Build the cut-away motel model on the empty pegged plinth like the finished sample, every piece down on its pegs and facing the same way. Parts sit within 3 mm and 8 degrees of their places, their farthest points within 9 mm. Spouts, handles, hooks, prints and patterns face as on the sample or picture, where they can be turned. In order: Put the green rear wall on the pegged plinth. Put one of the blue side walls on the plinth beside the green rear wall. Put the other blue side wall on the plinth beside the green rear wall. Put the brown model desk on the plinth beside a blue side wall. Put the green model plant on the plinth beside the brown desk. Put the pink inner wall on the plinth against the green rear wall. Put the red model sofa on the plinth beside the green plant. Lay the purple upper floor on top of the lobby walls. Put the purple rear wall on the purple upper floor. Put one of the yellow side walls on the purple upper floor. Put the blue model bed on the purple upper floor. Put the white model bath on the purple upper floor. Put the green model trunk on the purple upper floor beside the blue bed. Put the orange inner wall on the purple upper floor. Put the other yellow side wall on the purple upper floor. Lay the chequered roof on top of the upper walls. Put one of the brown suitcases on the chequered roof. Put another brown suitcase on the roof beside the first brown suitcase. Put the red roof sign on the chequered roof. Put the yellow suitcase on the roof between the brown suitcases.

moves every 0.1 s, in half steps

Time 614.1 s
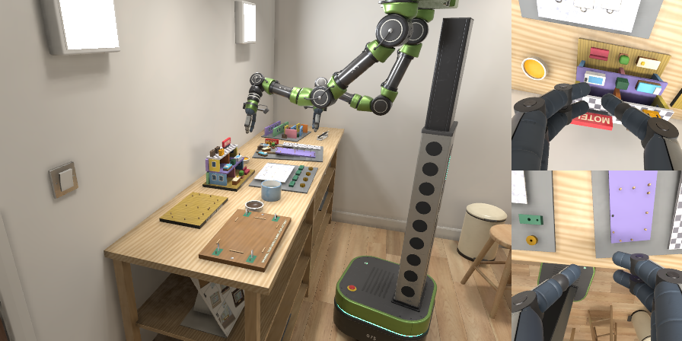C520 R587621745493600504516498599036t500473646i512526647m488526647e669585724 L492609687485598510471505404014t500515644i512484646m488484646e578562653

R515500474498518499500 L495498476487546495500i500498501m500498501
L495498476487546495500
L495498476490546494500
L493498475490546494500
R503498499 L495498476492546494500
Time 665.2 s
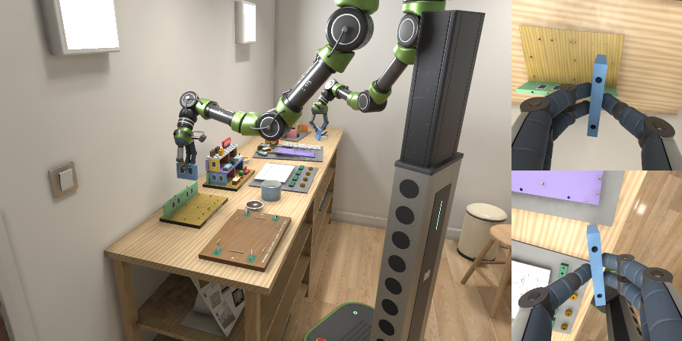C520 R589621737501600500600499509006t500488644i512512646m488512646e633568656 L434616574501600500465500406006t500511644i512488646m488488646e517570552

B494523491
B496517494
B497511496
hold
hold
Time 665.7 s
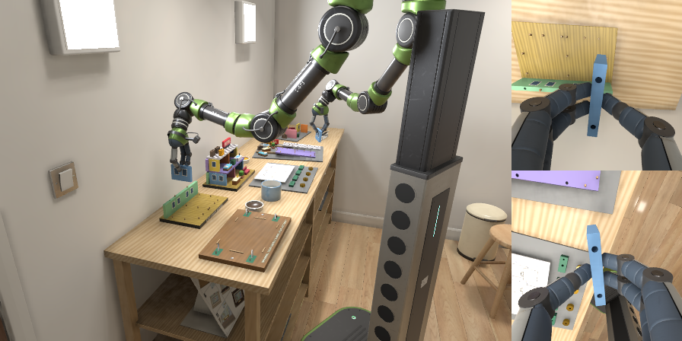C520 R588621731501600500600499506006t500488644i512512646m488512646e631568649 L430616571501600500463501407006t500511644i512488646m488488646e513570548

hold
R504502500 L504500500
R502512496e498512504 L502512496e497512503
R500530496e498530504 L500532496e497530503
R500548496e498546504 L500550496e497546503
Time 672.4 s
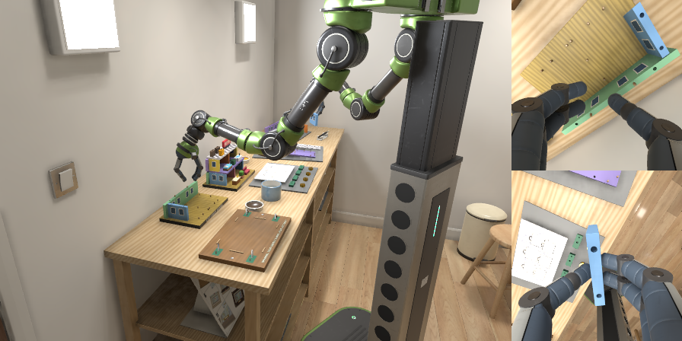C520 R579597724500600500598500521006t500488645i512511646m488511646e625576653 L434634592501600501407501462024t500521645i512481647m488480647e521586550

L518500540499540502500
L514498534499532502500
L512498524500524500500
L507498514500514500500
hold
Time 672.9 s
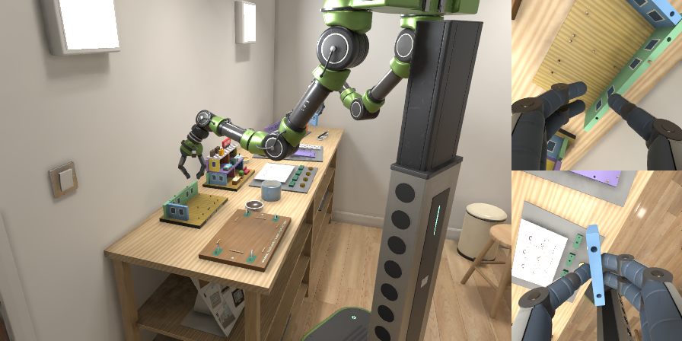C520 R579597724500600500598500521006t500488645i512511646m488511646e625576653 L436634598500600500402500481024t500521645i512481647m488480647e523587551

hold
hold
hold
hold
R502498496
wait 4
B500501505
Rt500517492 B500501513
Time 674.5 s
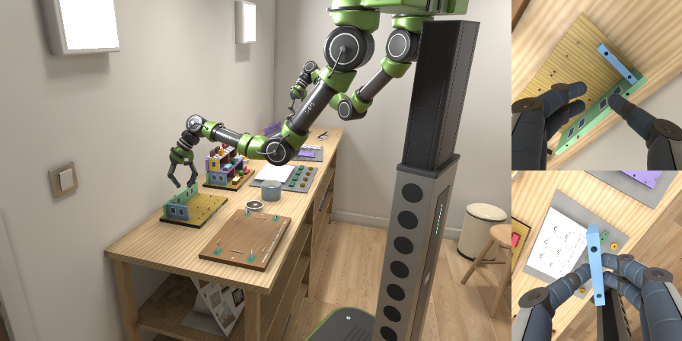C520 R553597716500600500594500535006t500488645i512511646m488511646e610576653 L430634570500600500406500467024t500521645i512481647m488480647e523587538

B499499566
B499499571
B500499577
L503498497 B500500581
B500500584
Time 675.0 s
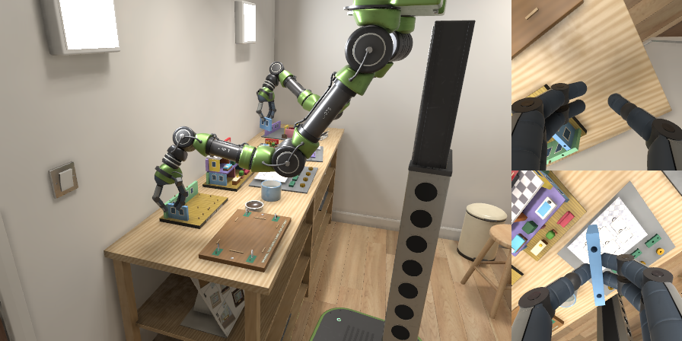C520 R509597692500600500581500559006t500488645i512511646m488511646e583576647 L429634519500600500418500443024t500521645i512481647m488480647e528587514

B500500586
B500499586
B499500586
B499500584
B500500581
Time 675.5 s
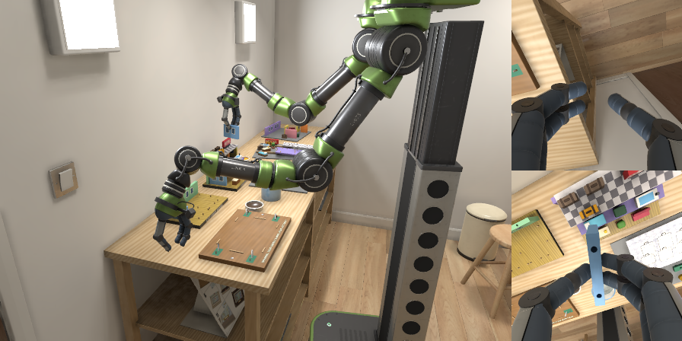C520 R469597652500600500559500581006t500488645i512511646m488511646e553576631 L445634463500600500439500421024t500521645i512481647m488480647e541587488

B500499577
B500499572
B500499566
B500500559
B500500551
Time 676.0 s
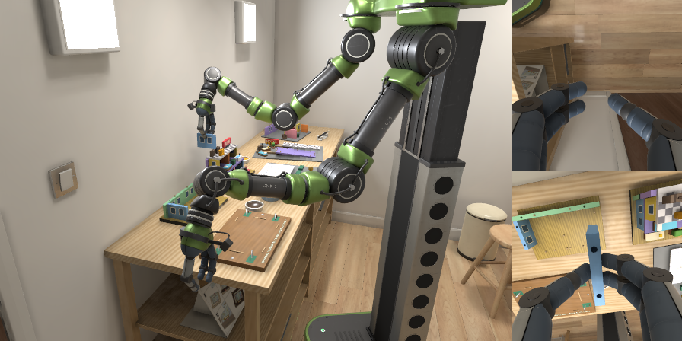C520 R448597614500600500538500592006t500488645i512511646m488511646e533576613 L469634424500600500459500409024t500521645i512481647m488480647e557587470

B500500543
B500500533
B499500524
B499500514
hold
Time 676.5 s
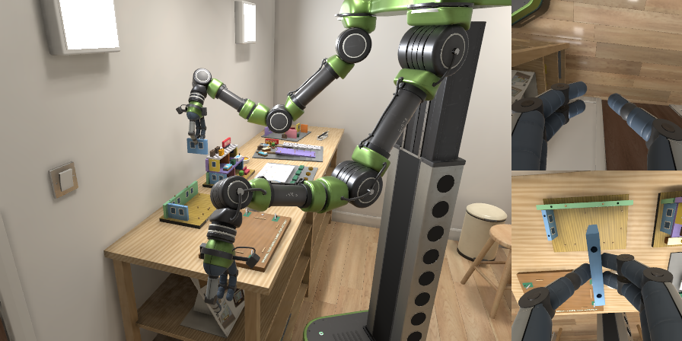C520 R442597597500600500530500596006t500488645i512511646m488511646e526576603 L481634411500600500468500405024t500521645i512481647m488480647e565587464

hold
hold
hold
hold
hold
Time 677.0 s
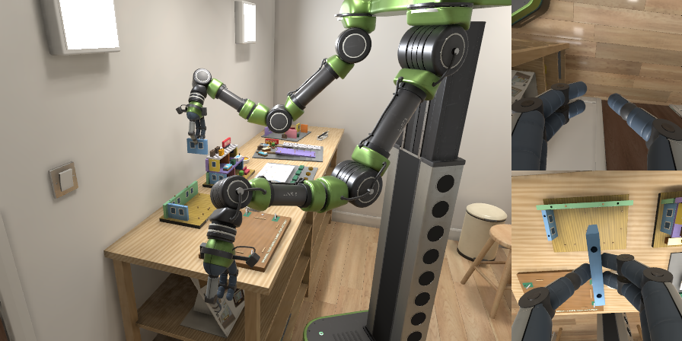C520 R442597597500600500530500595006t500488645i512511646m488511646e526576603 L481634411500600500468500405024t500521645i512481647m488480647e565587464

R507498520
R513504542503502499500
R519522570503504499500
R520544582504506500500
R520576582504506500500
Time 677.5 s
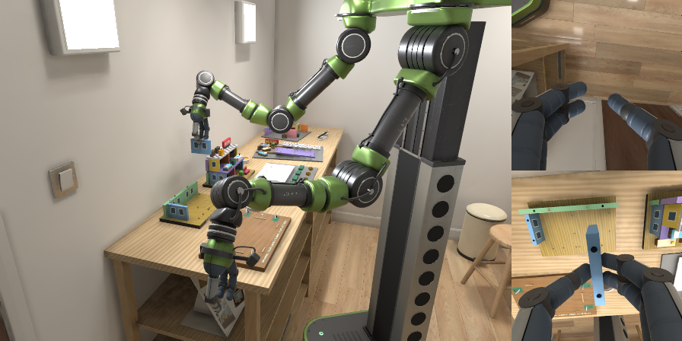C520 R444601609500600502532498595006t500488645i512511646m488511646e528577606 L481634411500600500468500405024t500521645i512481647m488480647e565587464

R519602570
R514620551503502499500
R512630535503502499500
R507634520
R506636511
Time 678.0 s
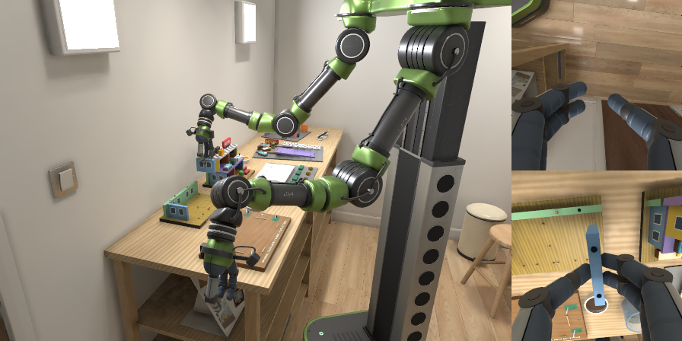C520 R447628618502600503534496594006t500488645i512511646m488511646e534582609 L481634411500600500468500405024t500521645i512481647m488480647e565587464

R498628506
R493616506
R490592504
R491568505
R495538502
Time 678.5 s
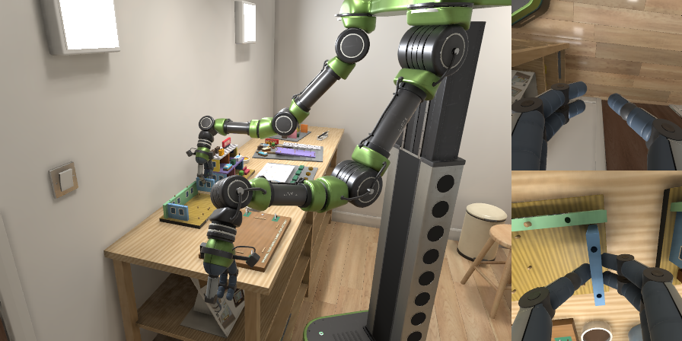C520 R445648619502600504534496594006t500488645i512511646m488511646e533581610 L481634411500600500468500405024t500521645i512481647m488480647e565587464

hold
R501502498
R503498499
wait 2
R500502500
R497506501497502501500
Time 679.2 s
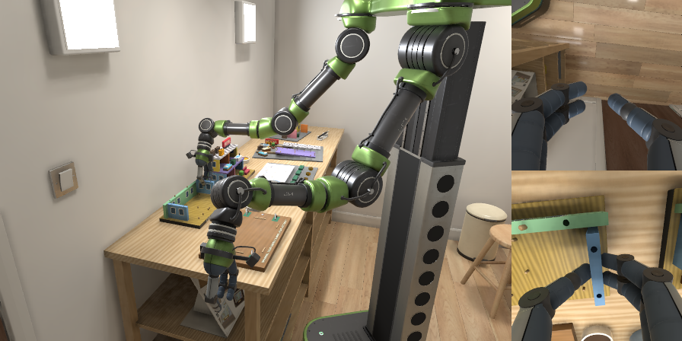C520 R444651619501600504534496594006t500488645i512511646m488511646e532580610 L481634411500600500468500405024t500521645i512481647m488480647e565587464

hold
R500504500
R502504501
R503508499
R503512499
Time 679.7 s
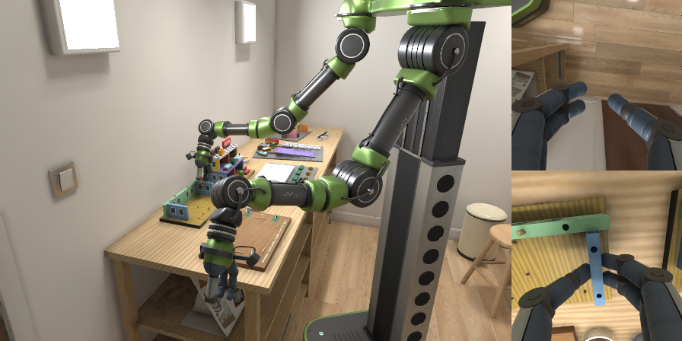C520 R444652619501600502535497594006t500488645i512511646m488511646e531579610 L481634411500600500468500405024t500521645i512481647m488480647e565587464

R504516500
R504516500
R506514500
hold
R507508499t500518491
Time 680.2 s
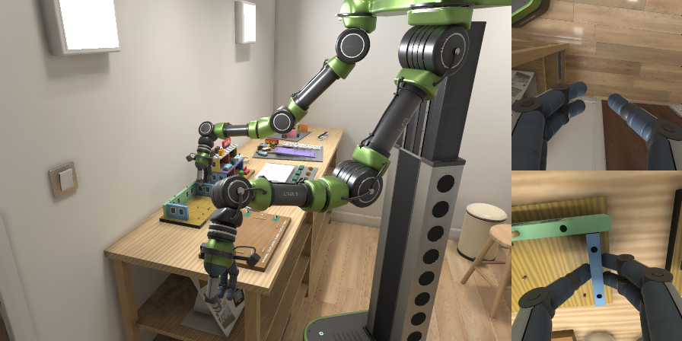C520 R444654619501600503535497594006t500488645i512511646m488511646e531579611 L481634411500600500468500405024t500521645i512481647m488480647e565587464

hold
hold
R504506500t500509496i500492497m500492497 L501480503t500504500i500495500m500495500
R504504500t500500501i500499500m500499500 L501458503500502500500
R502502501500500500500t500498500i500501500m500501500 L494428508500506500500
R502500501t500497500i500502500m500502500 L488408514500514500500
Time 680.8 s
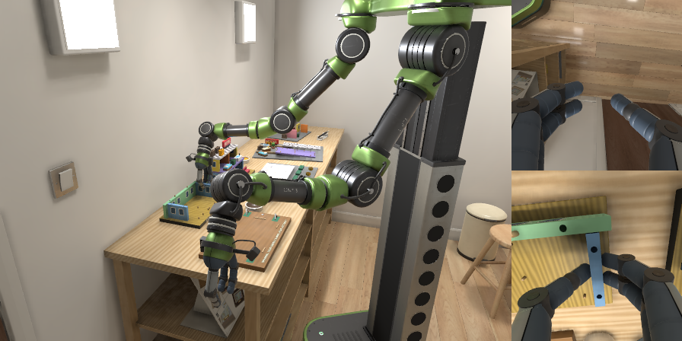C520 R444655619501600503535497594009t500486645i512513646m488513646e531579611 L481629412500600500467500406031t500525646i512476647m488476647e565587464

Rt500497500i500504500m500504500 L478402528500524500500
R502492501t500494500i500506500m500506500 L470408537500534500500
R503476499 L464428546500540500500
R503456499 L461446547500544500500
R505438493500492504500i500502500 L461468549500544500500
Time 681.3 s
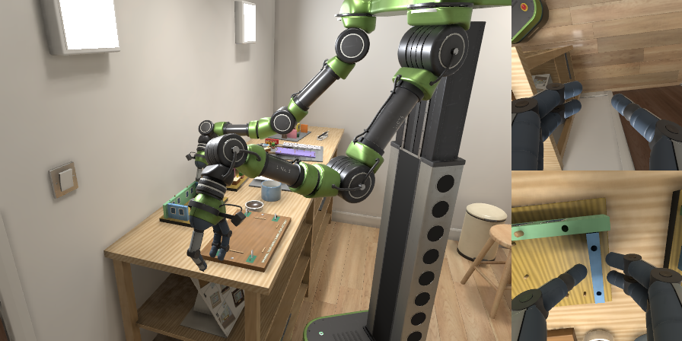C520 R444652619500600503535497594022t500480645i512519646m488519646e531580610 L474612419500600500446500416033t500525646i512476647m488475647e560584464

R509430489500482506500m500501500 L461480549500544500500
R512442481501470509500 L461490547500542500500
R512458475500462511500t500499500 L465494544502538501500
R514478471502456512500 L474498537502532501500
R514486471501454513500 L480500527502524501500
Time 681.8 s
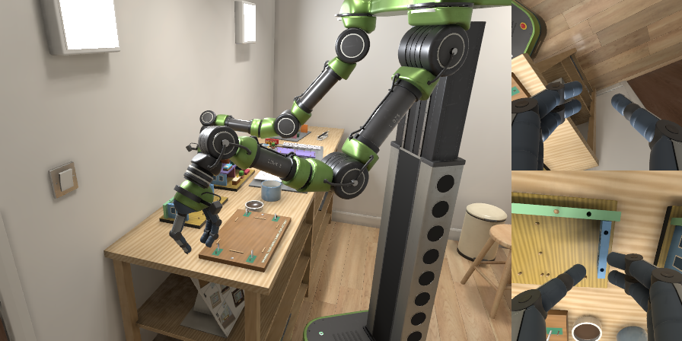C520 R445641616493600503515499599023t500479645i512520646m488520646e535583608 L466609429500600500423500436033t500525646i512476647m488475647e557582466

R514492471503454514500 L489500515
R516496472503456514500
R516496472505456513500
R516498472507456514500
R514498471507456514500
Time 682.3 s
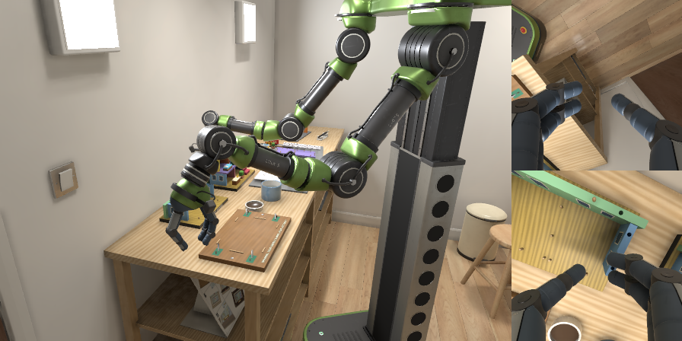C520 R448640610482598502482495598024t500479645i512520646m488520646e539586606 L464609431500600500420500440033t500525646i512476647m488475647e556582467

R514498471507456514500
R514498471509458515500
R516500472511458515500
R515500474511458515500
R517500475513458516500
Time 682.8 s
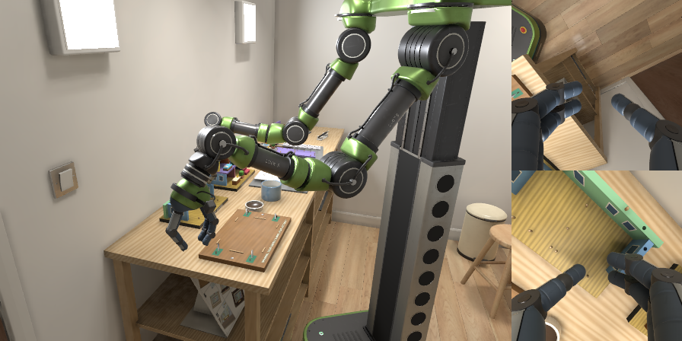C520 R450641604471596501453485587024t500479645i512520646m488520646e543589602 L464609431500600500420500440033t500525646i512476647m488475647e556582467

R515498474513458516500
R515498474514460519500
R514498476516462519500
R515500474518462520500
R515500474518460518500
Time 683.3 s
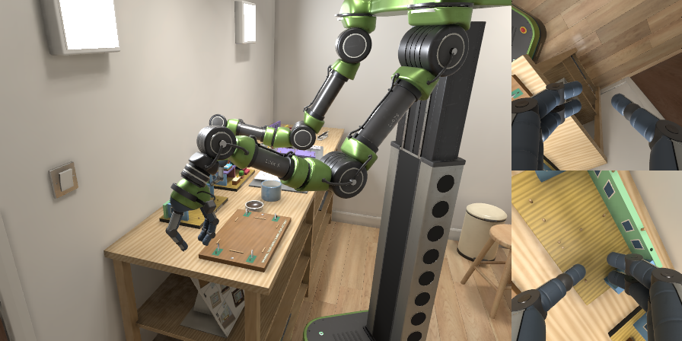C520 R452640598458591501433469568024t500479645i512520646m488520646e550592598 L464609431500600500420500440033t500525646i512476647m488475647e556582467

R515500474519460517500
R515500474520460515500
R515500474521462513500
R515498474521460513500
R515500474521462511500
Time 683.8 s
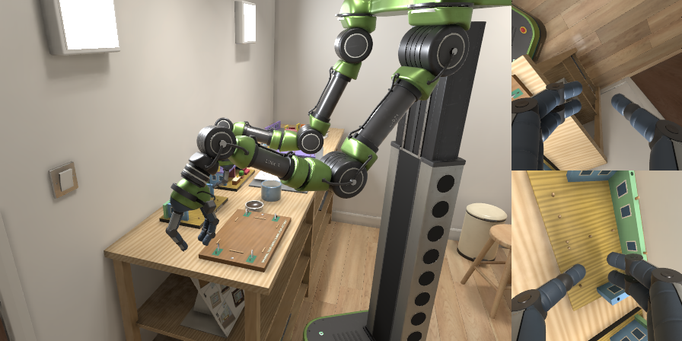C520 R455641593448586500422453540024t500479645i512520646m488520646e556595595 L464609431500600500420500440033t500525646i512476647m488475647e556582467

R513498473520462508500
R514500477521466506500
R510498480517472505500
R510500487513480505500
hold
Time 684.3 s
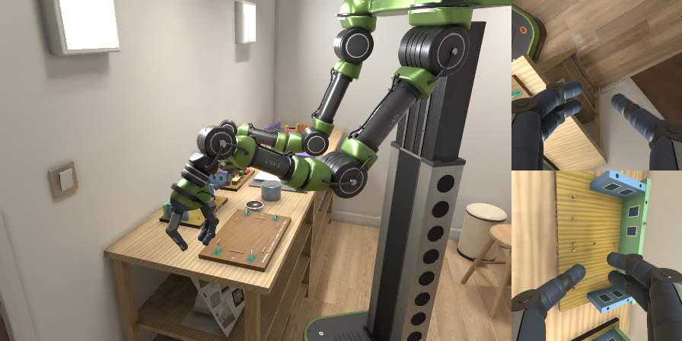C520 R457641588444583499418445514024t500479645i512520646m488520646e559597593 L464609431500600500420500440033t500525646i512476647m488475647e556582467

hold
hold
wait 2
R500498500
hold
hold
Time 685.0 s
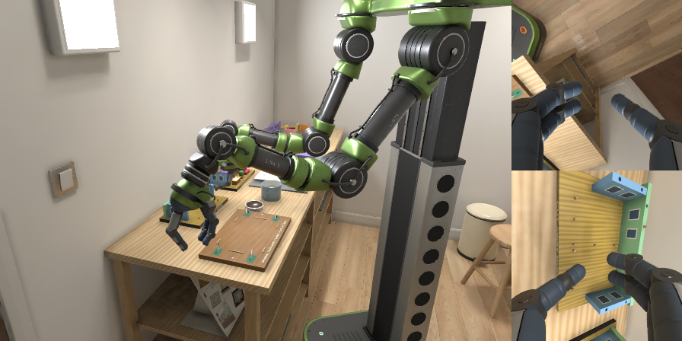C520 R457641587444583499418444512024t500479645i512520646m488520646e560597592 L464609431500600500420500440033t500525646i512476647m488475647e556582467

hold
hold
B499496493
B497488482
B495478468
B493470456
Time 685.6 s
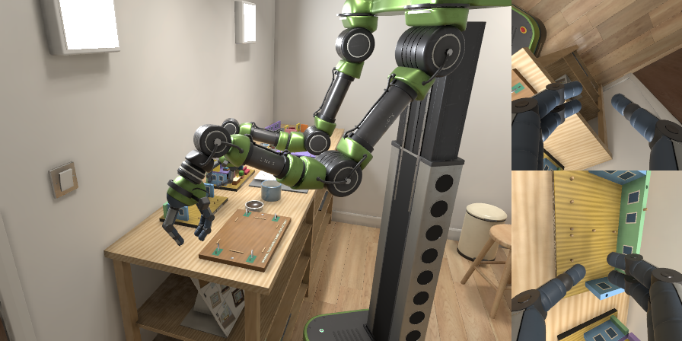C520 R459640598444582502419444515024t500479645i512520646m488520646e562597599 L460610440500600501417501444033t500525646i512476647m488475647e553582474

B490463444
B488457434
B486452427
B485449423
B484448420
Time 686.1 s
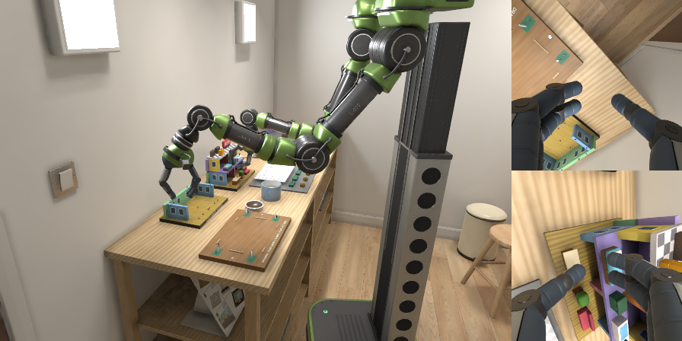C520 R480641658446583514425444534024t500479645i512520646m488520646e581597634 L443610505500600500406501465033t500525646i512476647m488475647e542582514

B485448419
B485450421
B486452427
B488457434
B490462443
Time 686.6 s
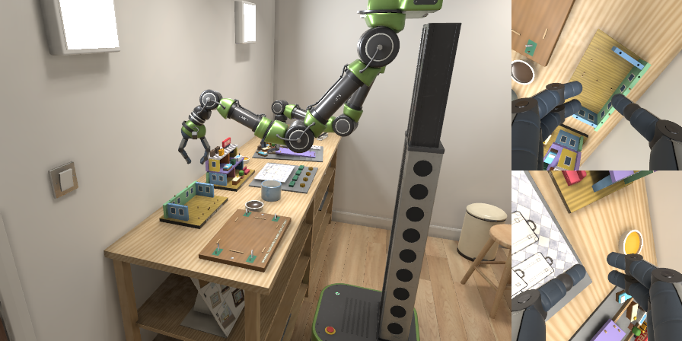C520 R520641717451583528437444553024t500479645i512520646m488520646e610597667 L444609580500600500400500491033t500525646i512476647m488475647e541582562

B492470453
B494478465
L499500493 B497487479
R498498495503500499500 B499494490
R498498495 B503494491
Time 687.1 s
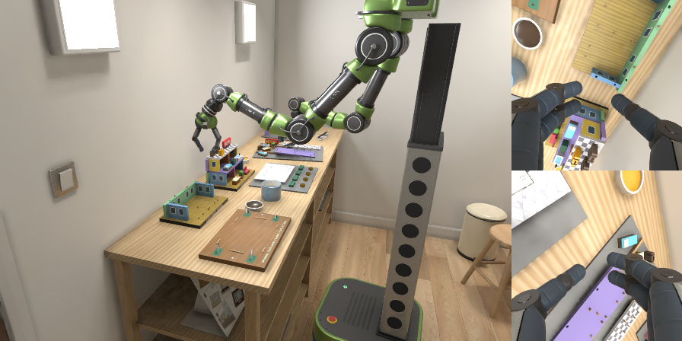C520 R541641738454582533443444560024t500479645i512520646m488520646e625597678 L450609609500600500400500502033t500525646i512476647m488475647e544582581

B506488480
B510478466
B513470453
B516462443
B517456433
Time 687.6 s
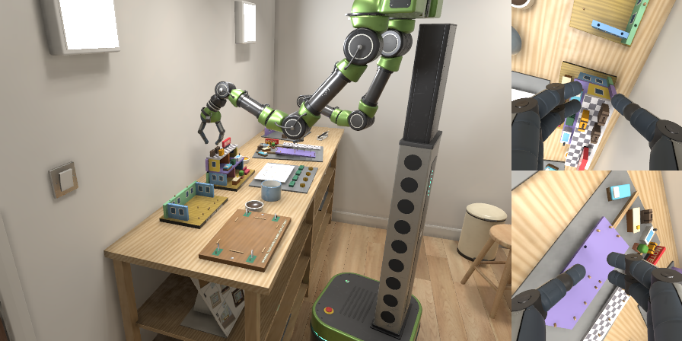C520 R560641762460582540451444566024t500479645i512520646m488520646e636597692 L453609646501600500401501515033t500525646i512476647m488475647e543582607

L504498500499500502500 B518452427
B519450422
B520449420
B520449420
B519451423
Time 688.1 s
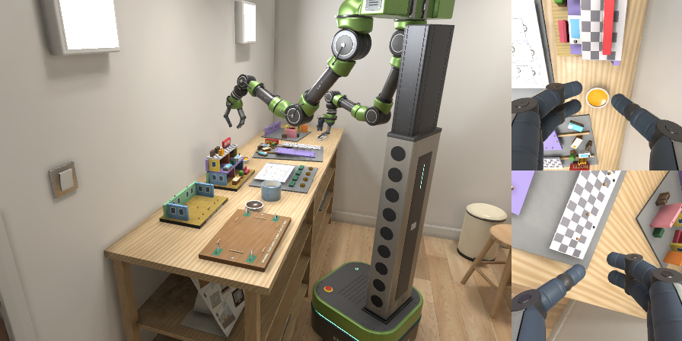C520 R611641805472582549471444577024t500479645i512520646m488520646e665597717 L477609723500600500409500541033t500525646i512476647m488475647e553582660

B518454428
L503496497 B516459435
B514465445
B511473456
B508481468
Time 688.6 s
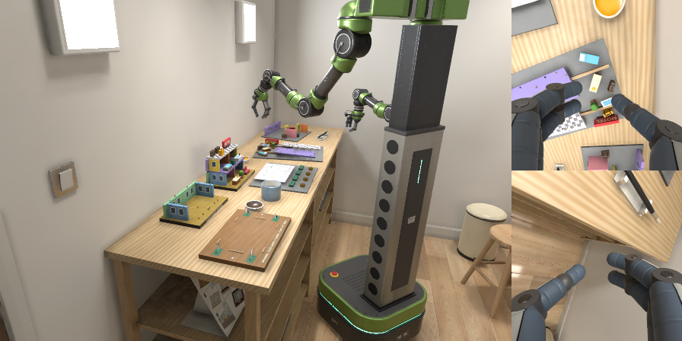C520 R660641828483583554488444582024t500479645i512520646m488520646e692597730 L511609777499600500420500560033t500525646i512476647m488475647e571582698

B505489482
hold
hold
hold
hold
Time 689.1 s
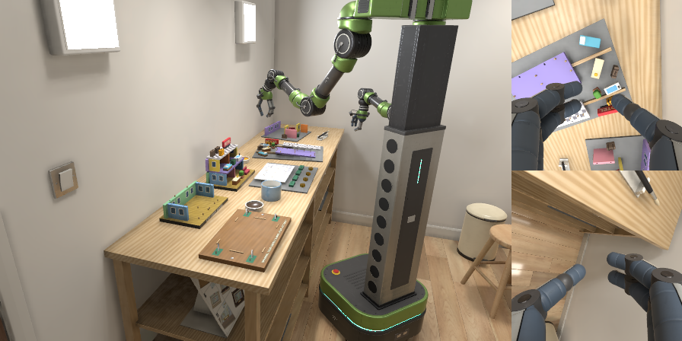C520 R666641830485582555491444582024t500479645i512520646m488520646e696597731 L516609783500600500422500563033t500525646i512476647m488475647e574582703

hold
hold
L510502508500506500500
L514514514500512500500
L517544522500518500500
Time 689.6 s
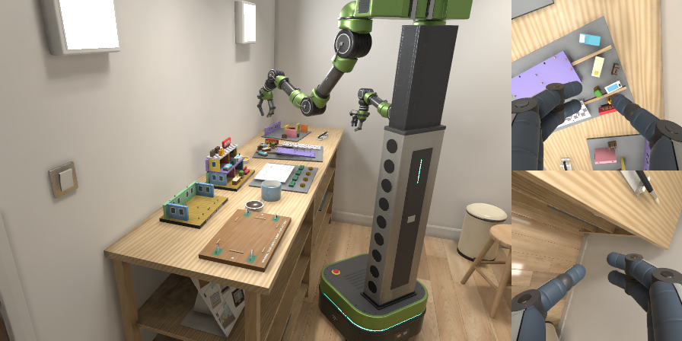C520 R666641830485582555491444582024t500479645i512520646m488520646e696597731 L517610785500600500424500565033t500525646i512476647m488475647e574582704

L517576522500520500500
L516604519500518500500
L514620514502512501500
L509628510502508501500
L507628505
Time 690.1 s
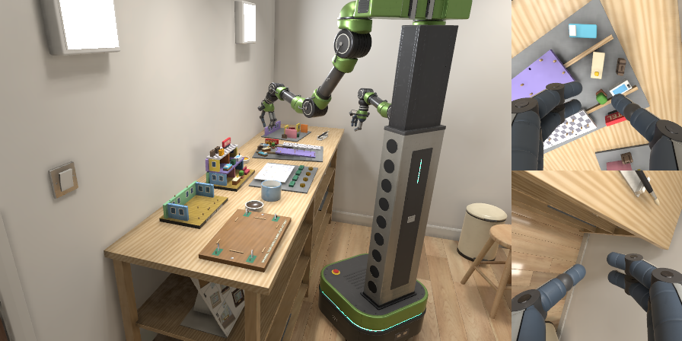C520 R666641830485582555491444582024t500479645i512520646m488520646e696597731 L520631789500600500432500573033t500525646i512476647m488475647e576584702

L504620502500504500500
L503610499
L503590499
L501568498502500501500
L501538498
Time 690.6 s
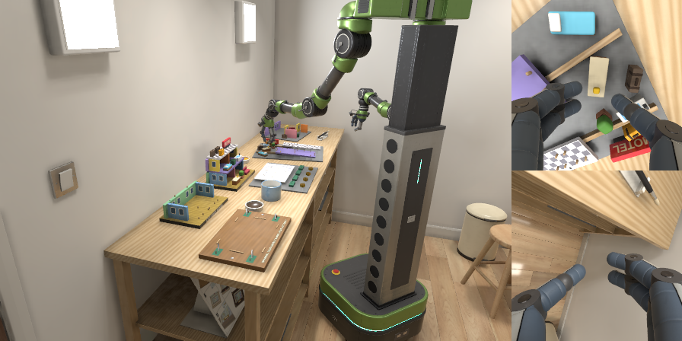C520 R666641830485582555491444582024t500479645i512520646m488520646e696597731 L520653790500600499433501574033t500525646i512476647m488475647e576583704

hold
hold
hold
L500510496
L500524496
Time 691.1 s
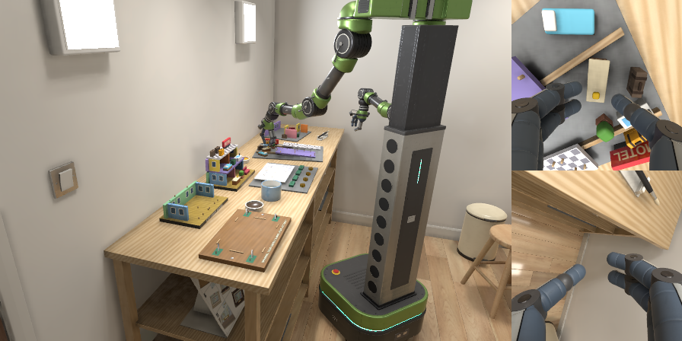C520 R666641830485582555491444582024t500479645i512520646m488520646e696597731 L520656790500600500433500574033t500525646i512476647m488475647e576583704

L500540496
L499546497
L501540498
L501528498
hold
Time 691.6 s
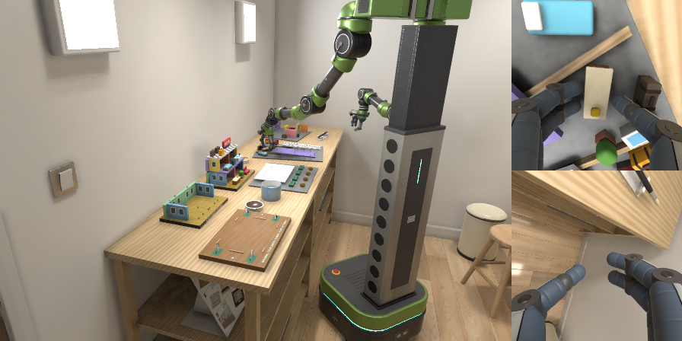C520 R666641830485582555491444582024t500479645i512520646m488520646e696597731 L520665790500600500433500574033t500525646i512476647m488475647e574581706

hold
hold
hold
Lt500495500i500505500m500506500
hold
Lt500495500i500505500m500506500
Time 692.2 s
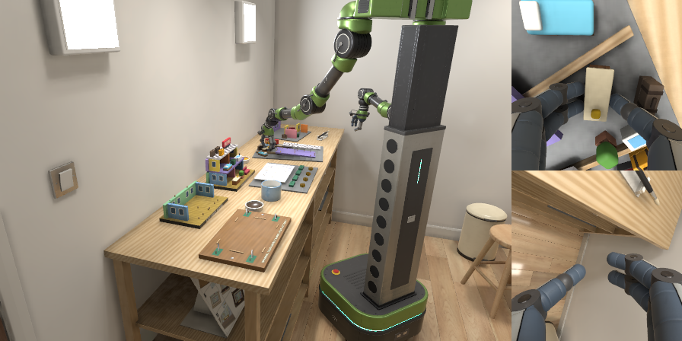C520 R666641830485582555491444582024t500479645i512520646m488520646e696597731 L520665789500600500433500574026t500522646i512479647m488479647e574581706

Lt500495500i500505500m500506500
Lt500497499i500502499m500503499
Lt500488496i500509497m500510497
Lt500480491i500516494m500516494
Lt500478489i500518493m500518492
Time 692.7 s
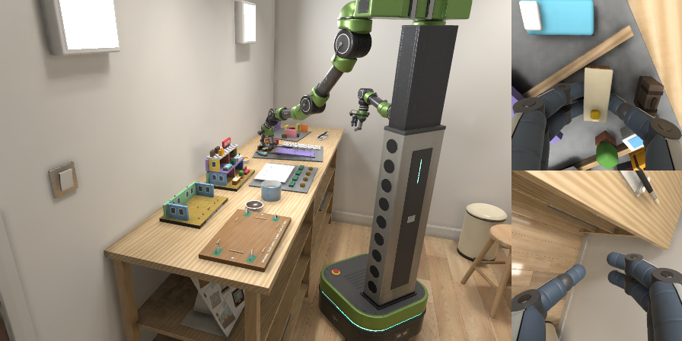C520 R666641830485582555491444582024t500479645i512520646m488520646e696597731 L520665789500600500433500574016t500517644i512483646m488483647e574581706

L501486498t500479490
L501466498t500481492m500518493
L503438493
L507412483
L517398464500496500500
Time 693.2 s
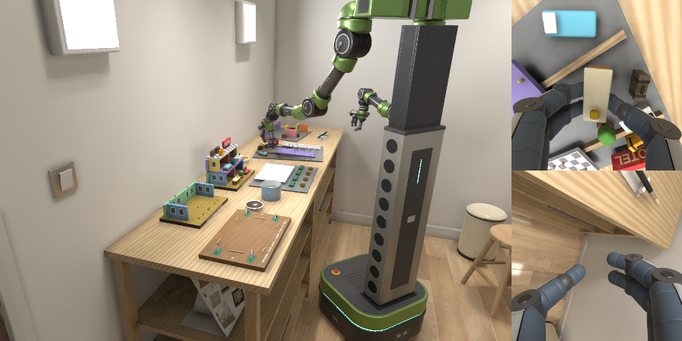C520 R666641830485582555491444582024t500479645i512520646m488520646e696597731 L520655788500600500433500574016t500516644i512483646m488483646e576584703

L531402435500494500500
L543420405500490500500
L552444385500490500500
L556466378498488499500
L556482380498488499500
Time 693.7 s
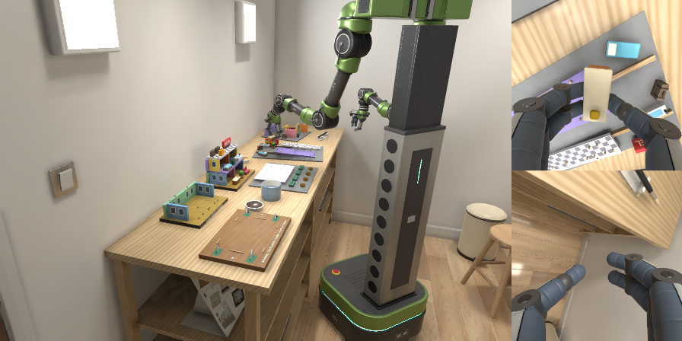C520 R666641830485582555491444582024t500479645i512520646m488520646e696597731 L530641768499600501428499569016t500516644i512483646m488483646e587595685

L549492397498490499500
L538498418498492499500
L525500445498494499500
L513500469
L505500487
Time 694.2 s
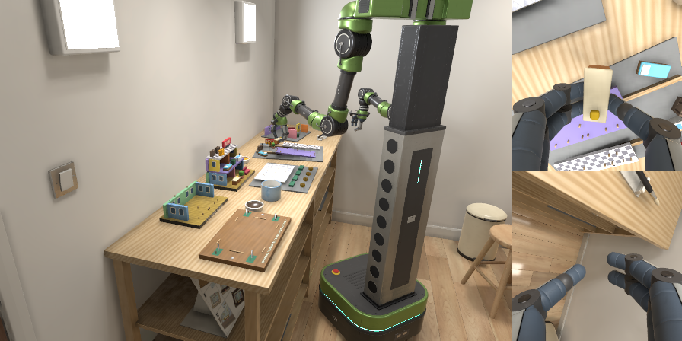C520 R666641830485582555491444582024t500479645i512520646m488520646e696597732 L536640754499600500424500565016t500516644i512483646m488483646e595600671

hold
hold
B500501500
B498503501
B494508503
B489515505
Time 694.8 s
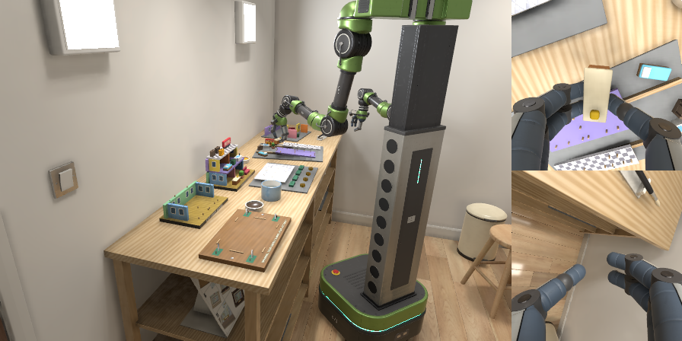C520 R665641829485583554491444582024t500479645i512520646m488520646e695597730 L535641753499600500424500565016t500516644i512483646m488483646e594600669

B484521506
B479527508
B475532510
B471538512
B468542513
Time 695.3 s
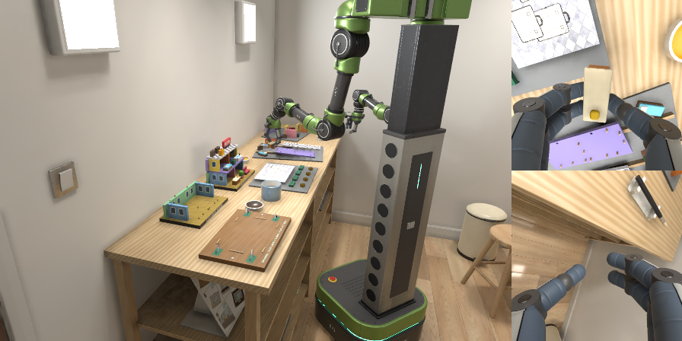C520 R652641812483582554488444582024t500479645i512520646m488520646e685597715 L524640732500600500422500563016t500516644i512483646m488483646e586600651

B465546514
Lt500482493 B462550516
B459553517
B456556518
Lt500482492i500516494m500517493 B455558518
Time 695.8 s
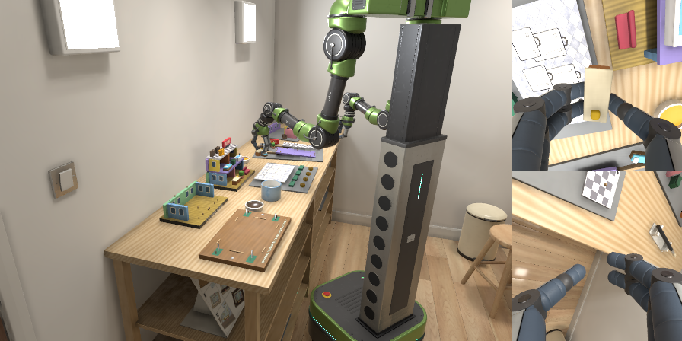C520 R628641783480582553483444581024t500479645i512520646m488520646e668597687 L506641695500600500419500558016t500517645i512483646m488484646e572600617

B454560519
Lm500516493 B454560519
Lt500483493 B453560519
B454560518
B455559518
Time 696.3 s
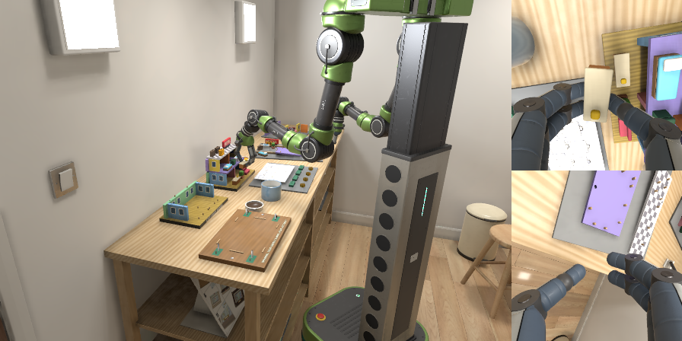C520 R603641745477582552478444580024t500479645i512520646m488520646e649597652 L487641649500600500415500553016t500517644i512483646m488484646e559600576

B456557518
B457554518
B460551516
B463548515
B467544514
